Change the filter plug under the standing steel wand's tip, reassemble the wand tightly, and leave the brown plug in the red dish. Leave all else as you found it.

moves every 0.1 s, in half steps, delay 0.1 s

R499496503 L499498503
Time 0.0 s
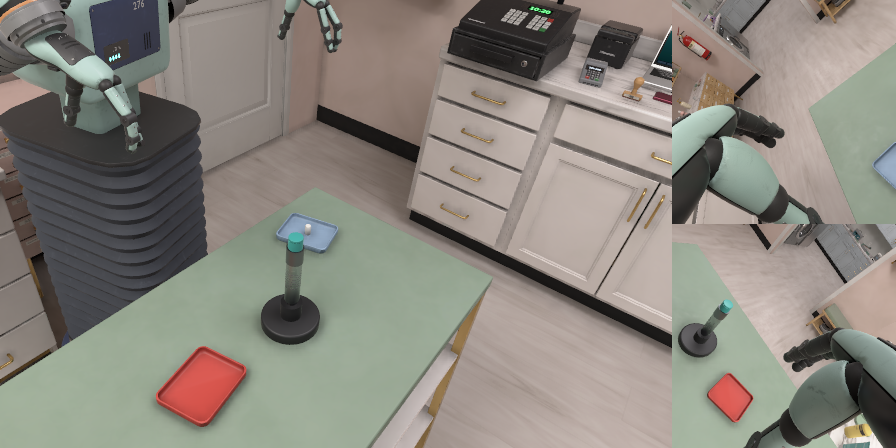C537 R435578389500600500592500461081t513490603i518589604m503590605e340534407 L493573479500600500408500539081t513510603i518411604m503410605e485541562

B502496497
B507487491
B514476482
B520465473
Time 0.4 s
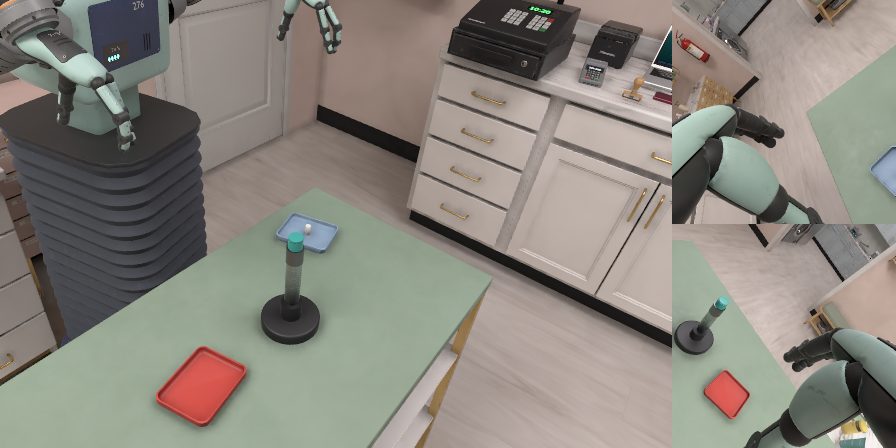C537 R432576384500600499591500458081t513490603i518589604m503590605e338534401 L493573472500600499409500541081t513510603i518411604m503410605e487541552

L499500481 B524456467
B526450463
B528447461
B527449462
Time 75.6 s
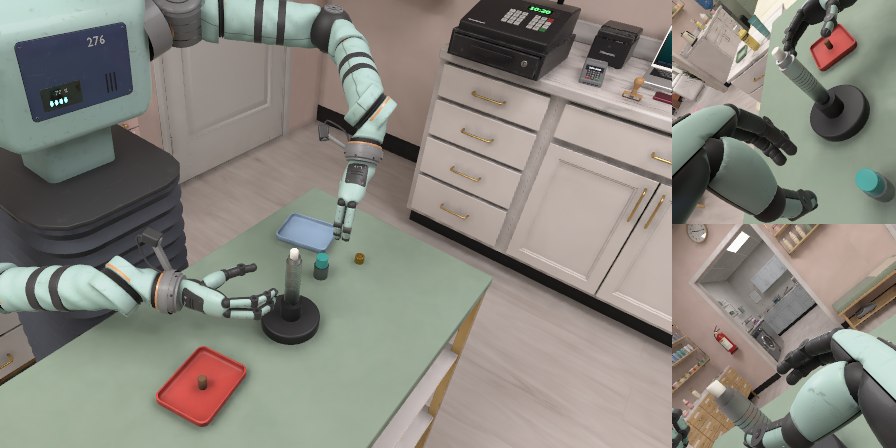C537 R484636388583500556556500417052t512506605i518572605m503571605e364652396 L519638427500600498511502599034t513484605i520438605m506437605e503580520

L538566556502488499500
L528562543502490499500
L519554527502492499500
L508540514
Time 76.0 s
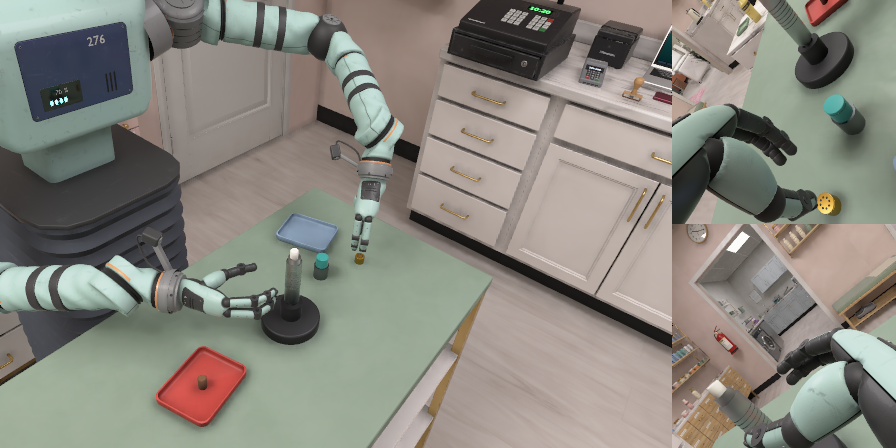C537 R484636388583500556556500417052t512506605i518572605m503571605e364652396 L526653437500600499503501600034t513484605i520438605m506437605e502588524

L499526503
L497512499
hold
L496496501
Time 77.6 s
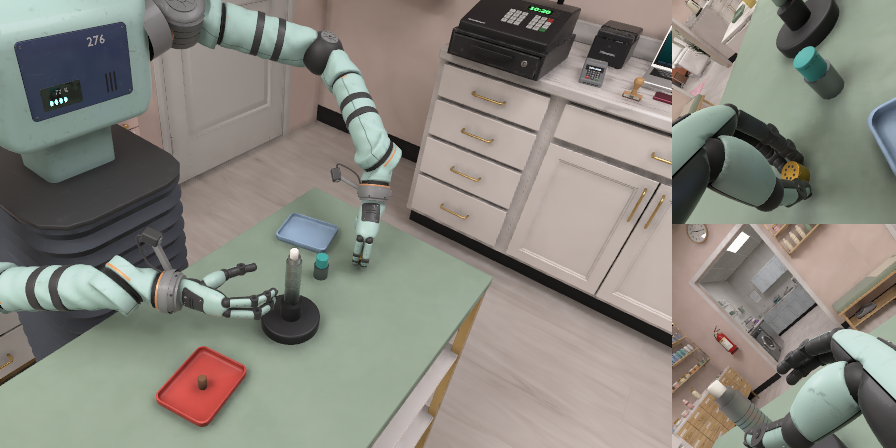C537 R484636388583500556556500417052t512506605i518572605m503571605e364652396 L528663439500600500502500600014t513476605i521450606m506449606e501593523

Lt501491498i499504499
Lt501493498i499503499
hold
hold
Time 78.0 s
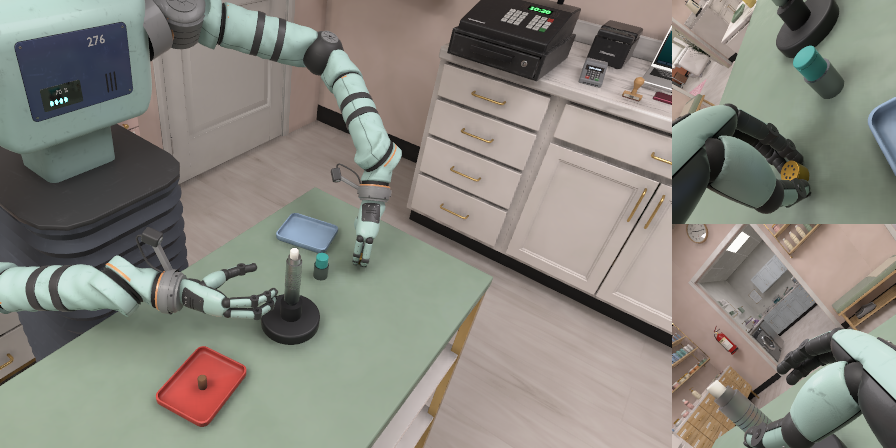C537 R484636388583500556556500417052t512506605i518572605m503571605e364652396 L528663439500600500502500600013t513474604i520450606m506449605e501593523

L497482499i499504499
L495462498
L488440487500502500500
L480424476500506500500i499505498e510456492
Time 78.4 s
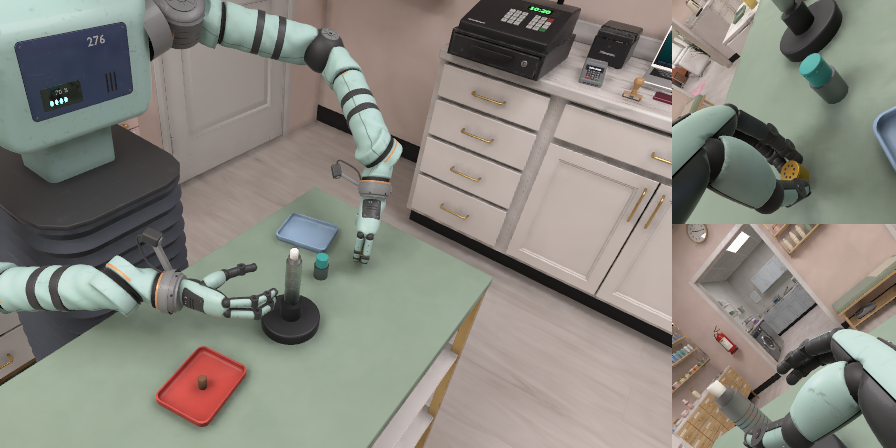C537 R484636388583500556556500417052t512506605i518572605m503571605e364652396 L527658438500600500502500600013t513474604i520450606m506449605e501589524

L469420461500510500500
L459424447500510500500t500493498
L455428442500512500500
L455432442500512500500t501492498
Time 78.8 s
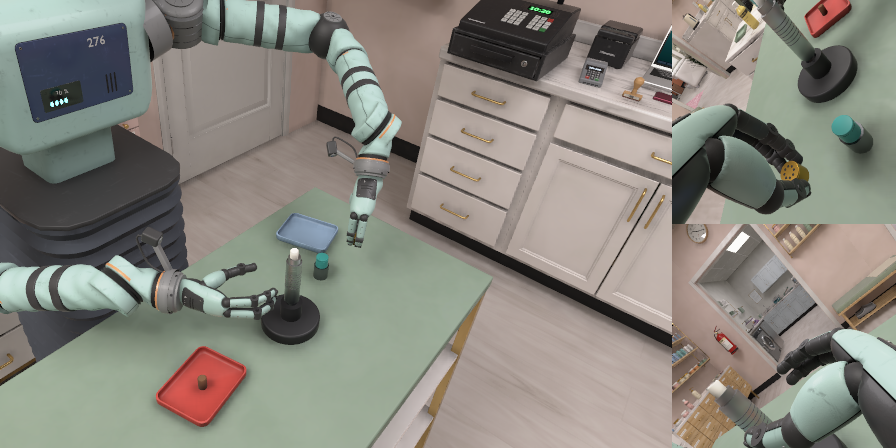C537 R484636388583500556556500417052t512506605i518572605m503571605e364652396 L520642429500600500509500600012t513474604i520450606m506449605e503581518

L455432442500512500500
L454430443501512502500
L453432441501512502500
L452438440500512500500
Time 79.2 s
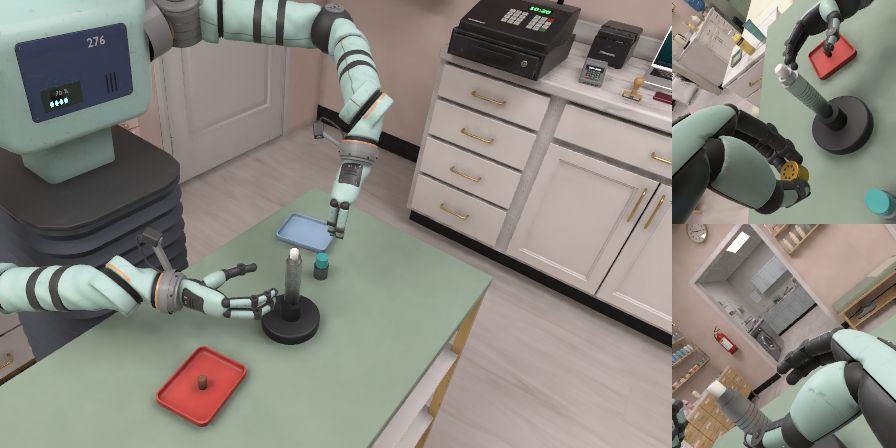C537 R484636388583500556556500417052t512506605i518572605m503571605e364652396 L511627416500600500518500598012t513474604i520450606m506449605e504575508

L451454436498512501500e496478437
L450470434498510501500
L453488441500506500500
L462502453499504498500
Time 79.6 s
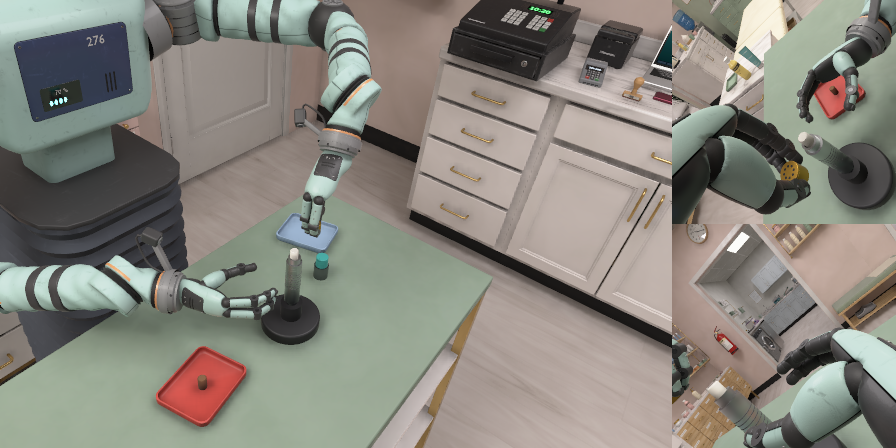C537 R484636388583500556556500417052t512506605i518572605m503571605e364652396 L500619402499600500527500596012t513474604i520450606m506449605e503571495

L476508473
R499496503 L490512491
L496508500
hold
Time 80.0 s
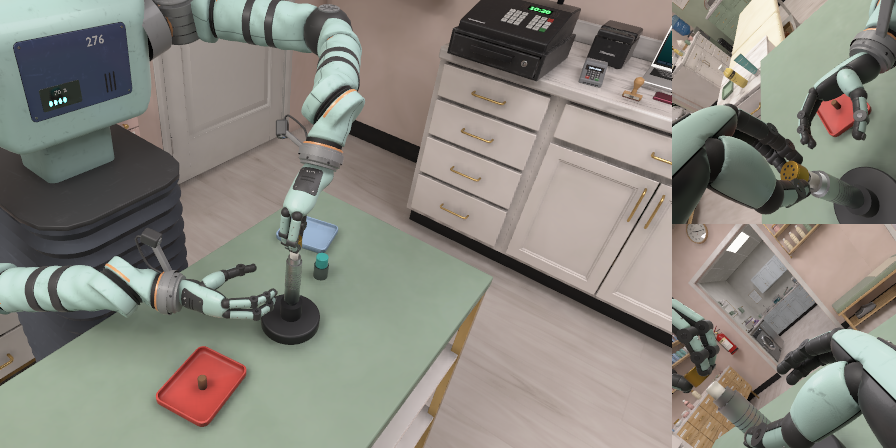C537 R484636388583500556556500417052t512506605i518572605m503571605e364652396 L496622396500600500528500596012t513474604i520450606m506449605e502573491

L498498501500502500500
L498496501
hold
hold
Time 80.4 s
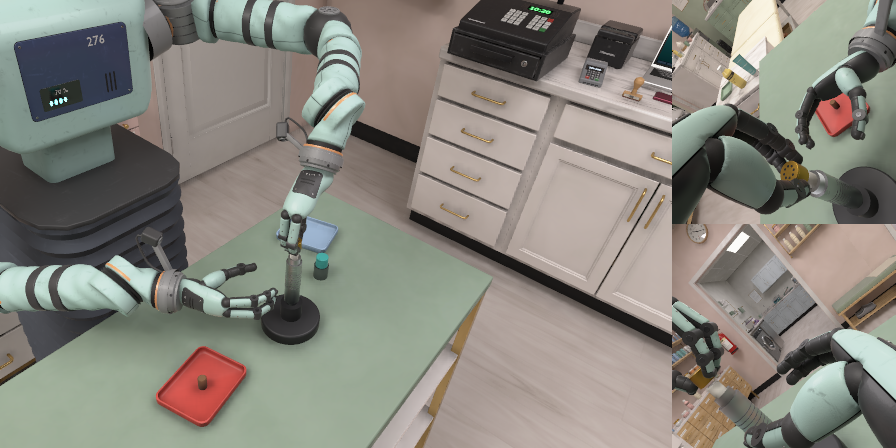C537 R484636388583500556556500417052t512506605i518572605m503571605e364652396 L496622396500600500529500596012t513474604i520450606m506449605e502573491

hold
R499496503 L499498503
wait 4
L496498501
L496504501
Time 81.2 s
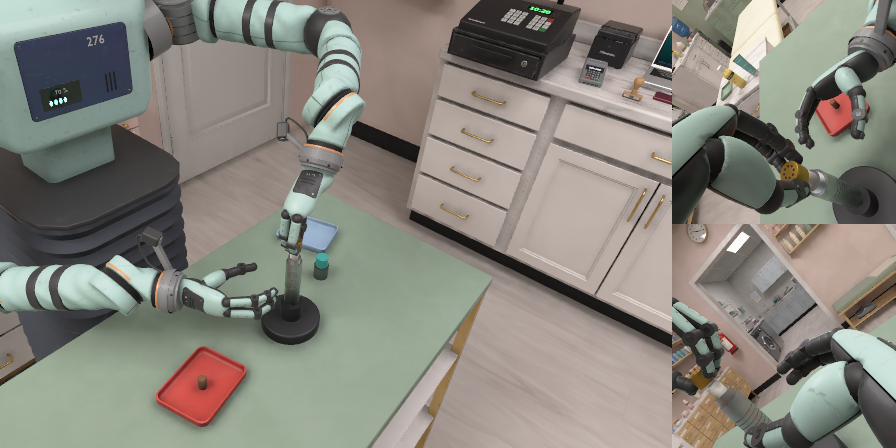C537 R484636388583500556556500417052t512506605i518572605m503571605e364652397 L496622396500600500529500596012t513474604i520450606m506449605e502573491

L498512501
L498516501
L498516501
L496508501
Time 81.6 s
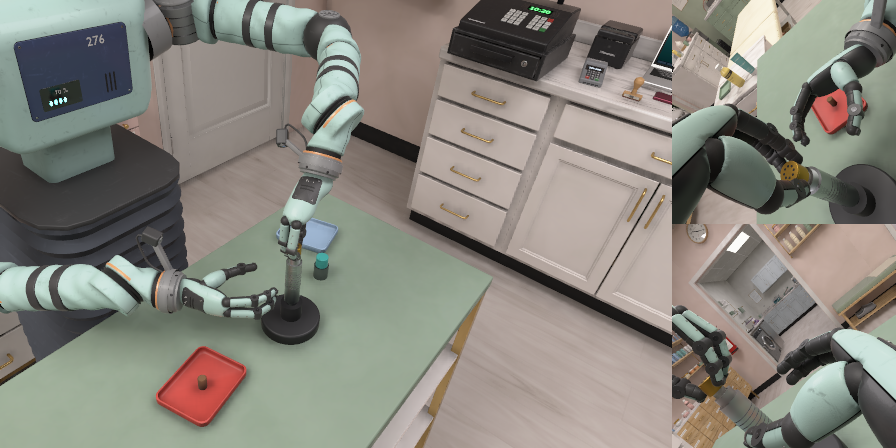C537 R484636388583500556556500417052t512506605i518572605m503571605e364652397 L496626396500600500529500596012t513474604i520450606m506449605e502575491

L496500501
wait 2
Rt500501500i500499500m500499500 L498496501t501496499i500502499m500502499
Rt501507500i500495500m500497500 Lt500501500i500501500m500501500
Rt500501500i500499500m500499500 L498494501i500499500m500499500
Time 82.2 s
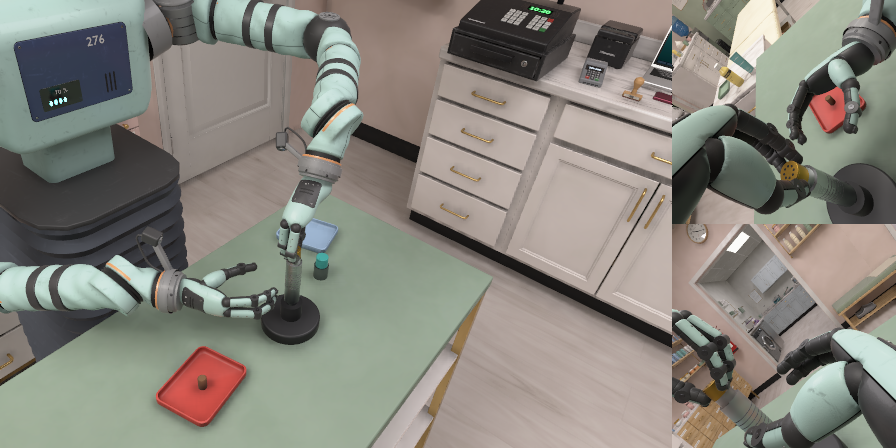C537 R484636388583500556556500417051t512507605i518571605m503571605e364652397 L496626396500600500529500596013t513474604i520450605m506449605e502575491

Rm500501500 L498490501t500501500i500498500m500498500
L498478501t500502500i500497500m500497500
L498464505500498500500t500503500i500497500m500497500
L502462516500492500500t500508500i500490500m500492500
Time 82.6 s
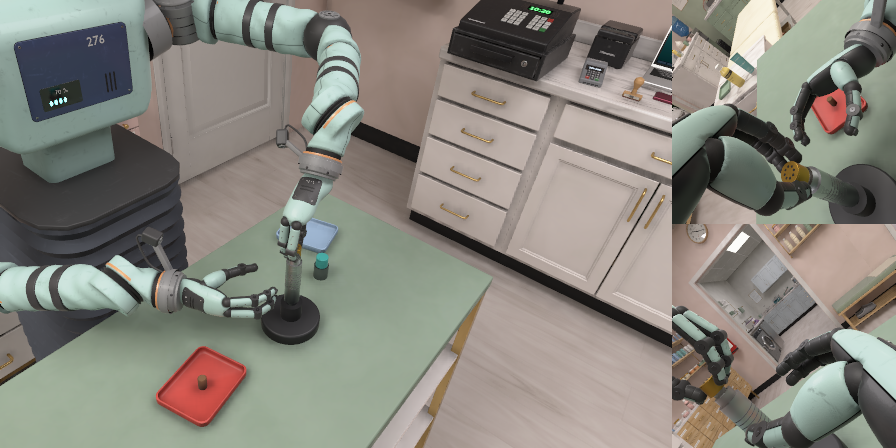C537 R484636388583500556556500417050t513508605i518570605m503571605e364652397 L496623396500600500528500596018t512477604i520447606m506446605e502573491

L509468529500484500500t500513500i500486500m500487500
L517480547500476500500t500514500i500484500m500485500
L524492559500468500500
L523500558500464500500
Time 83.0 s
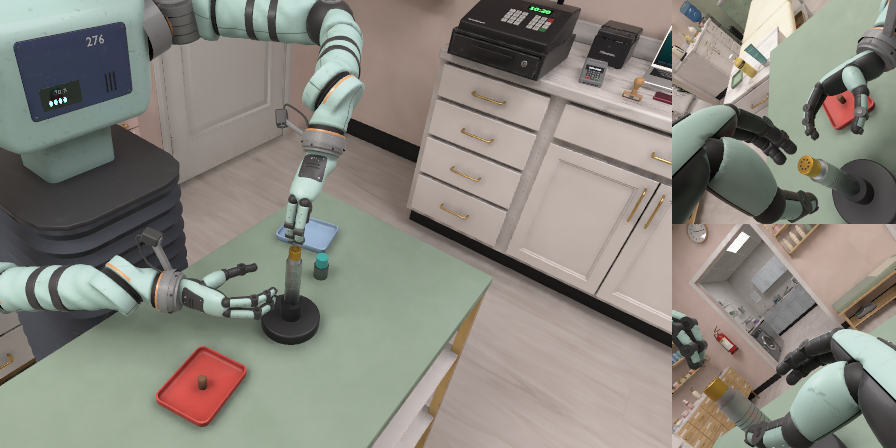C537 R484636388583500556556500417050t513508605i518570605m503571605e364652397 L499618404500600500514500599046t512490605i520431606m506432605e504568502

L519506548500462500500
L514512535500462500500
L508518525503464501500e499488518
L503522518503464501500e499490507
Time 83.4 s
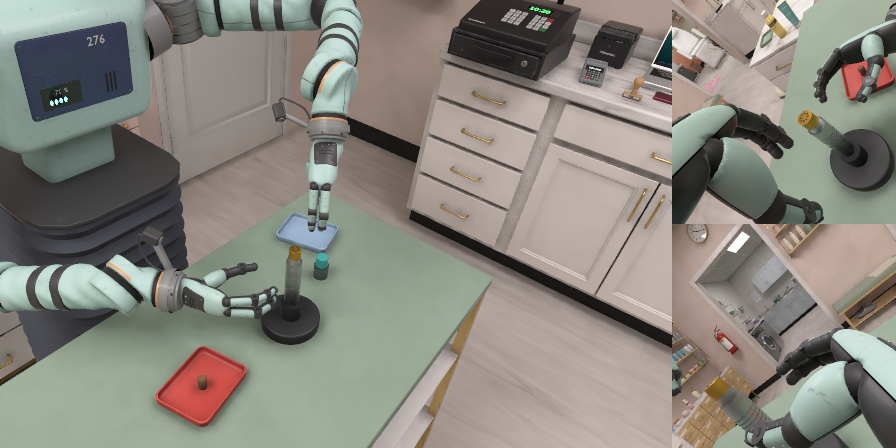C537 R484636389583500556556500417050t513508605i518570605m503571605e364652397 L504620414500600499485501599052t512493605i520428606m506429605e503564510

L503524514500464500500
L503522514499464498500
R497498503 L503524514500462500500
L503524514500462500500
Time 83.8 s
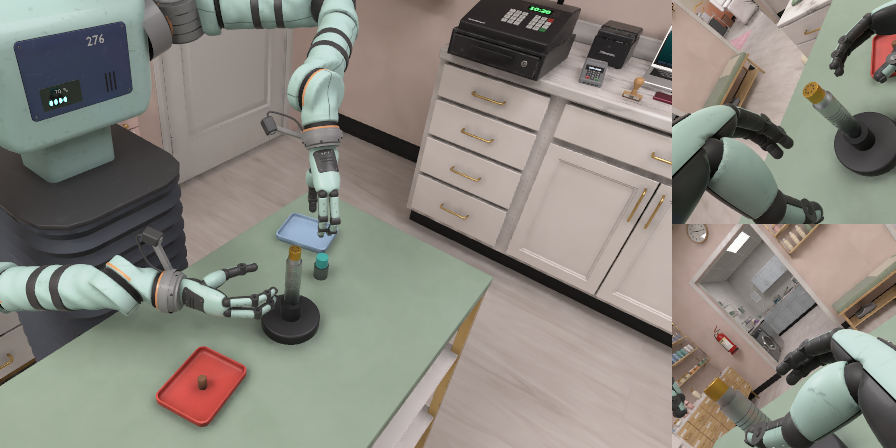C537 R484636388583500556556500417050t513508605i518570605m503571605e364652397 L505626417500600500458500591052t512493605i520428606m506429605e503565510

L503524514502464499500
L503524514500464500500
R500498500 L503524514500462500500
R510504509 L502522514502462499500
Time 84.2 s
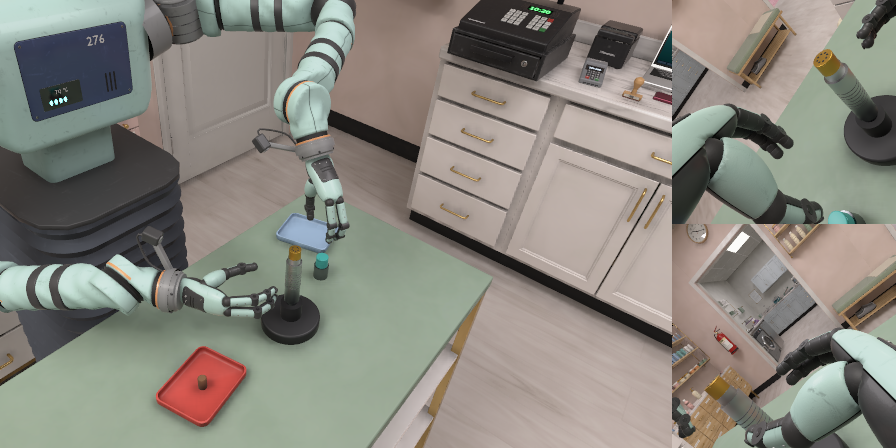C537 R484636389583500556556500417050t513508605i518570605m503571605e364652397 L507632420500600500434500575052t512493605i520428606m506429605e504567508

R523510519 L502522514500462500500
R543516532 L504524516499464498500
R561520544 L506524515500464500500
R564512547 L503524514500464500500
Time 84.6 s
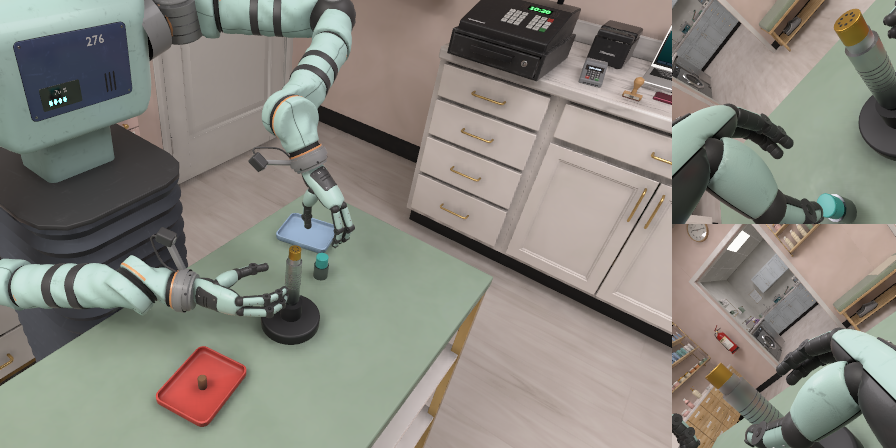C537 R492639394583500556556500417050t513508605i518570605m503571605e373651401 L508638423500600500416500554052t512493605i520428606m506429605e504570505

R558504543 L503524514502466499500e499506477
R544498534 L502528510502472499500e499510477
R530496522e534492514 L499532507500478500500e499518481
R521496515e525494507 L498532505500488500500
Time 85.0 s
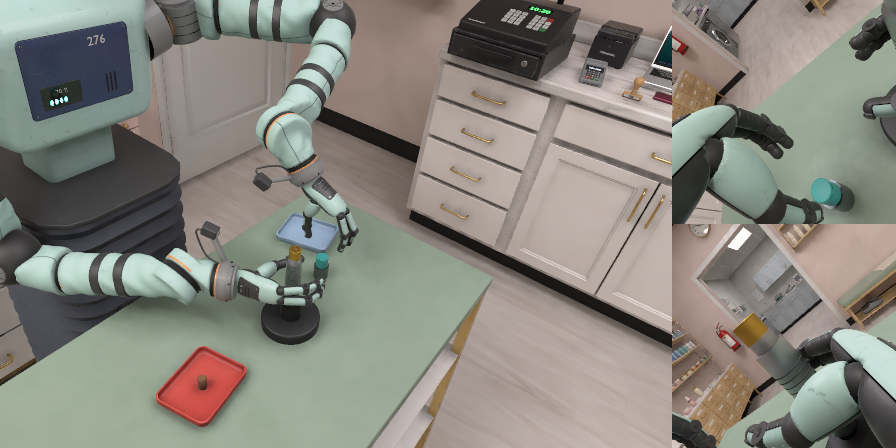C537 R504641402583500556556500417050t513508605i518570605m503571605e383649407 L509645426499600500405499532052t512493605i520428606m506429605e504573500

R513496512e517494506 L498524501
Re510496503 L496514500
hold
R498498501
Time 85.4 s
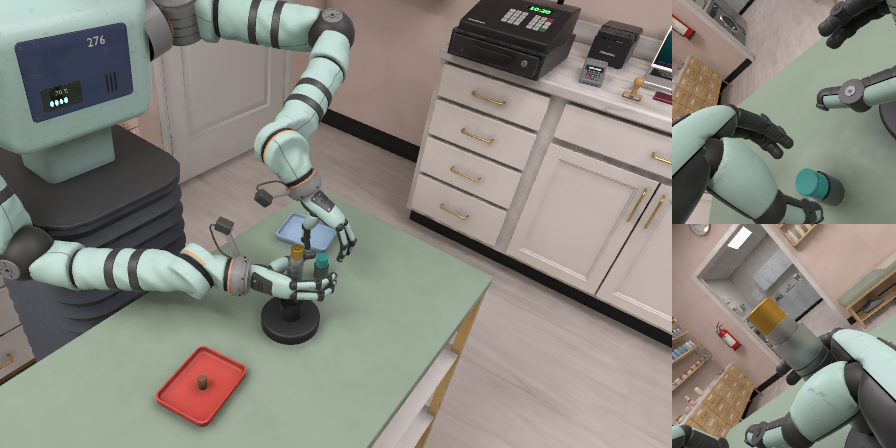C537 R507641404583500556556500417050t513508605i518570605m503571605e385648408 L509650426499600500404499529052t512493605i520428606m506429605e504575499

L498496501
R497496499
Ri500494500m500495500
Ri501486501m500485501
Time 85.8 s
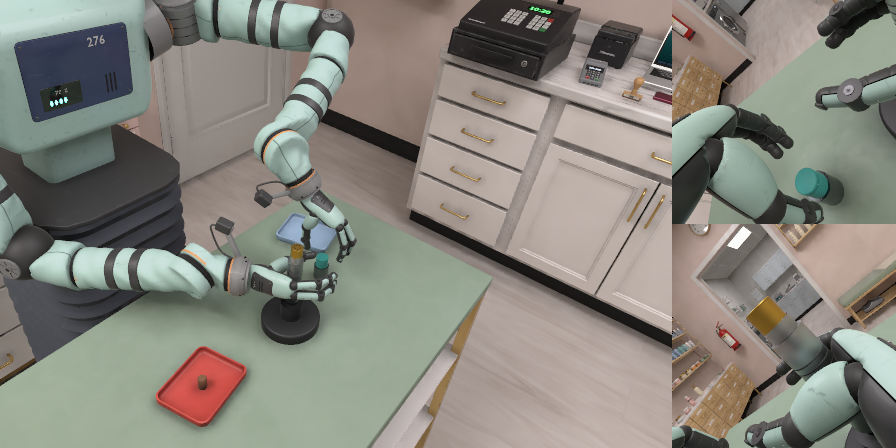C537 R507641404583500556556500417050t513508605i518570605m503571605e385648408 L509650426499600500404499529052t512493605i520428606m506429605e504575500

Ri501480497m500481496
Ri500478494m501479492
Ri499479492m501480490
Ri498481490m501482488
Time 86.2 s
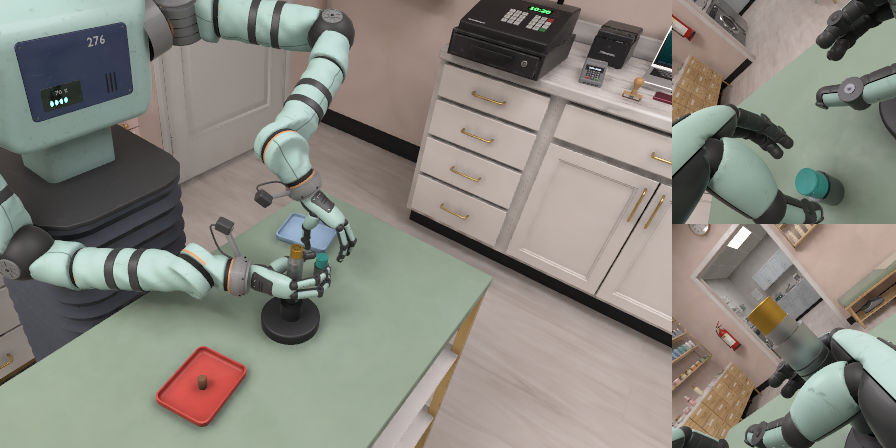C537 R507641404583500556556500417027t512508605i518546601m504548600e385648408 L509650426499600500404499529052t512493605i520428606m506429605e504575500

Ri498484489m501484487
Ri498490491m500486485
Ri499494492m500488484
Ri500497493m500493486
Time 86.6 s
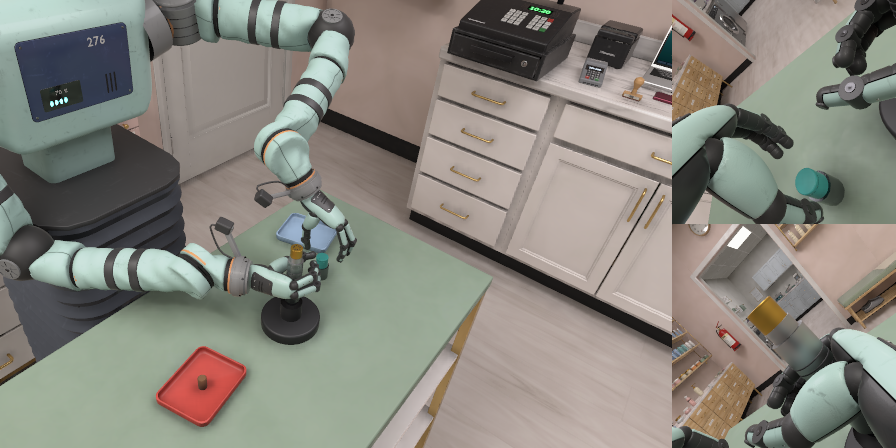C537 R507641404583500556556500417007t512508605i516528589m504527583e385648408 L509650426499600500404499529052t512493605i520428606m506429605e504575500

Ri500498494m500497490
Ri500499493m500500492
Ri500499493m500502493
Ri500499494m500502494
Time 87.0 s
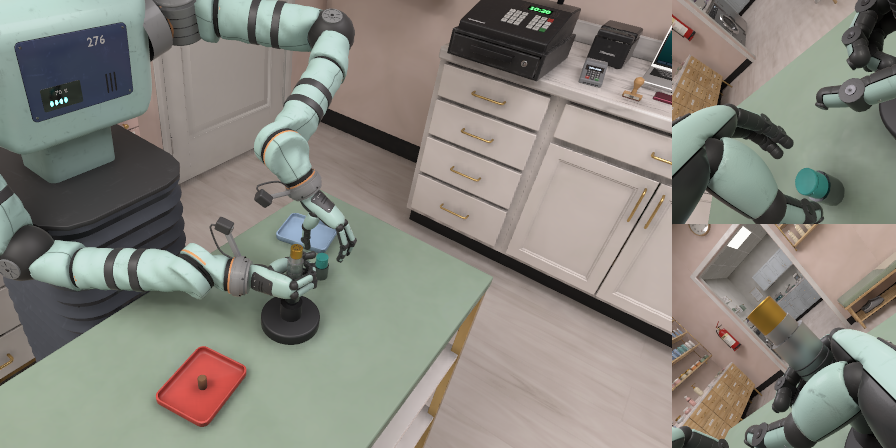C537 R507641404583500556556500417004t512507605i516525580m504523569e385648408 L509650426499600500404499529052t512493605i520428606m506429605e504575500

Ri500500493m500503494
Ri500501494m500503495
R497496499i500501494m500504495
Ri500501494m500504495
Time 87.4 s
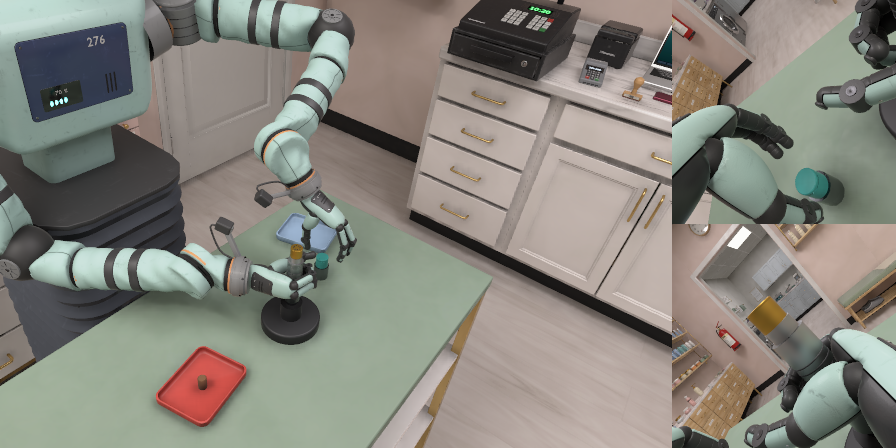C537 R507641404583500556556500417006t512508605i516525571m504527561e385648408 L509650426499600500404499529052t512493605i520428606m506429605e504575500

Ri500502494m500504495
Ri500502494m500504495
Ri501502494m500504495
Rt501504500i501503495m501504496
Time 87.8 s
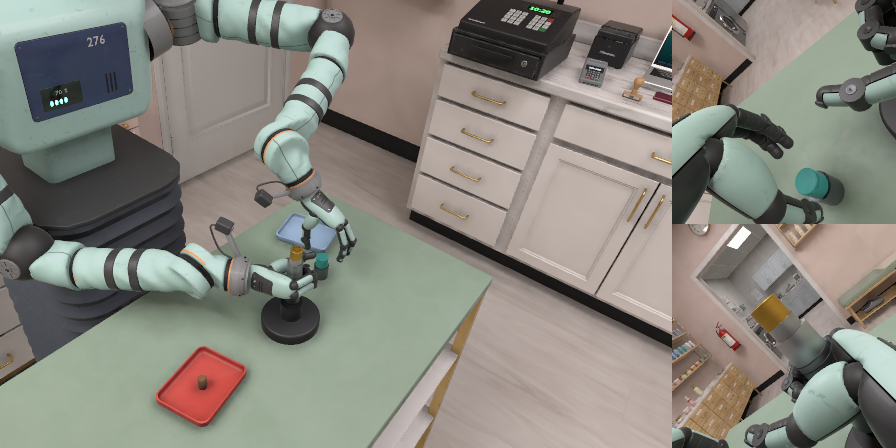C537 R507641404583500556556500417009t512508605i516528563m504530557e385648408 L509650426499600500404499529052t512493605i520428606m506429605e504575500

Rt502517500i501503495m501504496
Rt504532497i500503495m501505496
Rt505538489i500503495
Rt506537484i500504495m499504495
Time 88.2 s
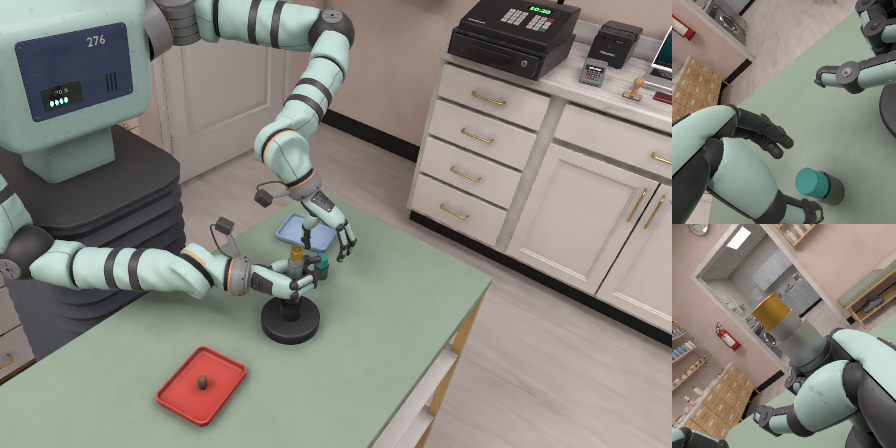C537 R507641404583500556556500417000t516536602i517531558m505531557e385648408 L509650426499600500404499529052t512493605i520428606m506429605e504575500

Rt505525484
Ri500503495m498504495
Ri500501496
Rt503511493m499504494
